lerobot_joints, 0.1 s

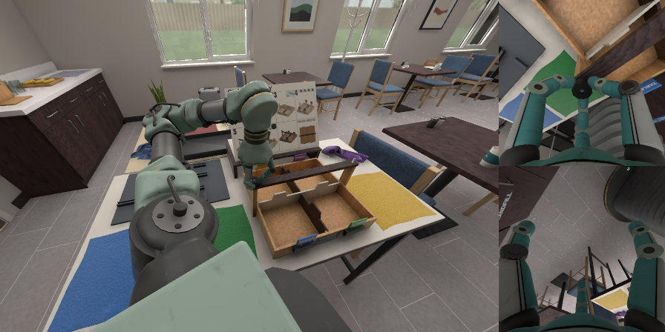R joints -3 126 4 120 -83 87 93, 335 -406 241, 0 0 -100, 0 100 0, 142, tips 0 -82 147, 71 41 147, -71 41 147. L joints 71 85 -48 138 -125 135 -22, 278 381 177, -1 0 -100, 90 -44 0, 24, tips 0 19 144, 16 -10 144, -20 -9 145. Torso joints 355. Base. Head 58 40. Camera 68 73 549, 40 65 -64, 85 -53 0
{"right_j1.pos": -2.9, "right_j2.pos": 125.8, "right_j3.pos": 4.3, "right_j4.pos": 120.5, "right_j5.pos": -83.2, "right_j6.pos": 87.1, "right_j7.pos": 92.5, "right_grip.pos": 100, "right_thumb_x.pos": 0.0, "right_thumb_y.pos": -81.8, "right_thumb_z.pos": 146.7, "right_index_x.pos": 70.7, "right_index_y.pos": 40.8, "right_index_z.pos": 146.7, "right_middle_x.pos": -70.7, "right_middle_y.pos": 40.8, "right_middle_z.pos": 146.7, "left_j1.pos": 70.5, "left_j2.pos": 84.8, "left_j3.pos": -48.4, "left_j4.pos": 137.6, "left_j5.pos": -124.7, "left_j6.pos": 135.0, "left_j7.pos": -22.1, "left_grip.pos": 17, "left_thumb_x.pos": 0.0, "left_thumb_y.pos": 18.8, "left_thumb_z.pos": 143.7, "left_index_x.pos": 16.3, "left_index_y.pos": -10.4, "left_index_z.pos": 144.0, "left_middle_x.pos": -19.9, "left_middle_y.pos": -8.6, "left_middle_z.pos": 144.9, "t1.pos": 355.1, "forward.pos": 0.0, "left.pos": 0.0, "turn_left.pos": 0.0, "pan.pos": 58.0, "tilt.pos": 40.0}

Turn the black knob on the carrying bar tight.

{"right_j1.pos": -2.9, "right_j2.pos": 125.8, "right_j3.pos": 4.3, "right_j4.pos": 120.4, "right_j5.pos": -83.2, "right_j6.pos": 87.1, "right_j7.pos": 92.5, "right_grip.pos": 100, "right_thumb_x.pos": 0.0, "right_thumb_y.pos": -81.8, "right_thumb_z.pos": 146.7, "right_index_x.pos": 70.7, "right_index_y.pos": 40.8, "right_index_z.pos": 146.8, "right_middle_x.pos": -70.7, "right_middle_y.pos": 40.8, "right_middle_z.pos": 146.8, "left_j1.pos": 70.9, "left_j2.pos": 84.5, "left_j3.pos": -48.5, "left_j4.pos": 137.8, "left_j5.pos": -124.6, "left_j6.pos": 135.4, "left_j7.pos": -24.7, "left_grip.pos": 6, "left_thumb_x.pos": 0.0, "left_thumb_y.pos": -1.6, "left_thumb_z.pos": 132.0, "left_index_x.pos": -8.7, "left_index_y.pos": 10.4, "left_index_z.pos": 124.0, "left_middle_x.pos": 13.7, "left_middle_y.pos": 2.9, "left_middle_z.pos": 123.4, "t1.pos": 355.1, "forward.pos": 0.0, "left.pos": -0.2, "turn_left.pos": 0.0, "pan.pos": 58.0, "tilt.pos": 40.0}
